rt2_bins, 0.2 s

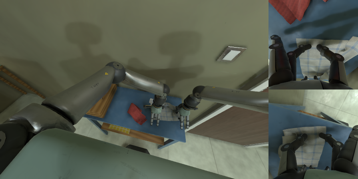R 493 -268 18, 0 0 -100, -94 -34 0, 32, tips 0 -26 145, 23 103 129, 0 24 146, -23 102 129. L 465 -71 16, 0 0 -100, 99 14 0, 13, tips 0 18 143, 23 -94 137, 0 -13 144, -23 -95 135. Base. Camera 127 16 728, 60 14 -78, 23 -97 0

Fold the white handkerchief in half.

0 128 128 128 128 128 128 207 128 129 128 128 128 128 128 127 128 128 128 128 128 128 128 128 128 128 255 128 118 123 128 132 131 128 140 121 128 132 131 128 128 128
